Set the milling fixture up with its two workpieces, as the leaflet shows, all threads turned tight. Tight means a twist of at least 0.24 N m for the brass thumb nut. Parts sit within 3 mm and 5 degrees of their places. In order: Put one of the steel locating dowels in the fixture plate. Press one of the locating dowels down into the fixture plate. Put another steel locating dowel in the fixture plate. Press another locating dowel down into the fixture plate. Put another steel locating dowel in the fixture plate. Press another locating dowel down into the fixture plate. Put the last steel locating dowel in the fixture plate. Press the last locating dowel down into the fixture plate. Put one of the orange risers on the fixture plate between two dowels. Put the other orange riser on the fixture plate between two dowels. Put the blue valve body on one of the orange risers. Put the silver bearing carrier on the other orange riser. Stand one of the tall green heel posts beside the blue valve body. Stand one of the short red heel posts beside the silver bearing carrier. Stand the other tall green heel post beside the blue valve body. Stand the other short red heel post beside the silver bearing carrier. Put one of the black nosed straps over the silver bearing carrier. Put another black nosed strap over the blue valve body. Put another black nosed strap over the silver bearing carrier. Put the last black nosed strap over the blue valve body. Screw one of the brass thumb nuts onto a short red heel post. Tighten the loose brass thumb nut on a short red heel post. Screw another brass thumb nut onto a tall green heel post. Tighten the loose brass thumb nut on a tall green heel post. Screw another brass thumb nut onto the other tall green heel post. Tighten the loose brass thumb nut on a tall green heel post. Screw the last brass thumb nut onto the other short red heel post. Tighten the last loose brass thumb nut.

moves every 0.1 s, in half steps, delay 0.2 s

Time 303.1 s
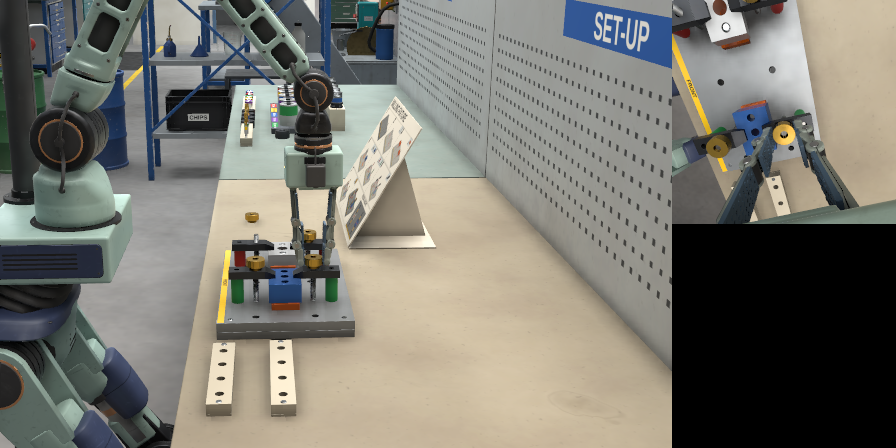C516 R493619629501600500600499501031e430487627

R498500501500610500500
R498500501500610500500
R498500501500610500500
R498500501500610500500
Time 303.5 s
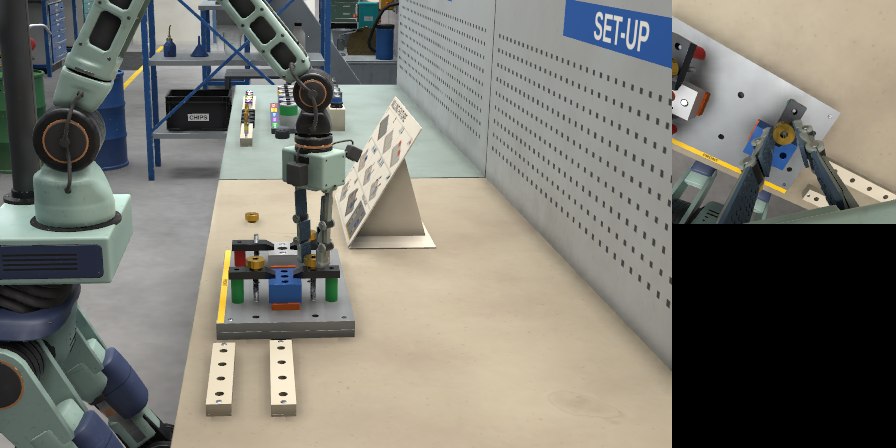C516 R493619629500600500568500426031e430487631

R498500501500612500500
R498500501500610500500e498504528
R498500501502610499500
R498500501502610499500
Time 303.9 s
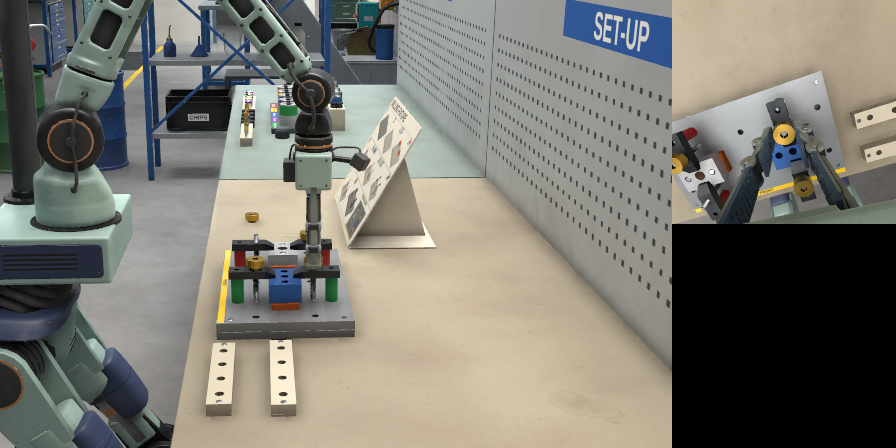C516 R493619629500600500491500400031e430487636

R498500501500610500500
R498500501500610500500
R498500501500612500500
R498500501500612500500
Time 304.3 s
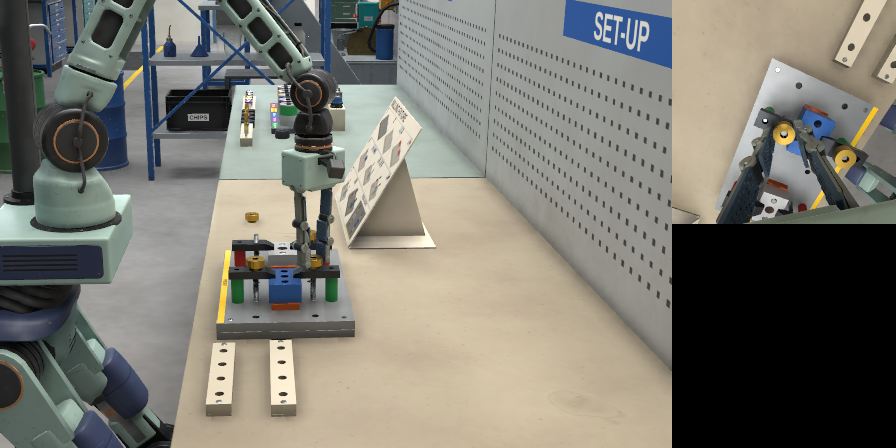C516 R493620629501600500421500439031e430488641

R498500501500610500500e502508537
R498500501500610500500
R498500501500610500500
R498500501500610500500
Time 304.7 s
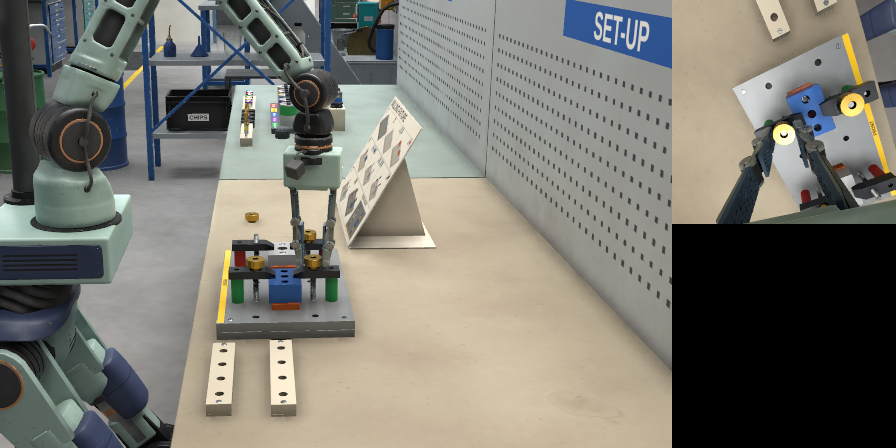C516 R493620629501600500402501519031e430490648

R498500501500610500500
R498500501500608500500
R498500501500610500500
R498500501501612502500
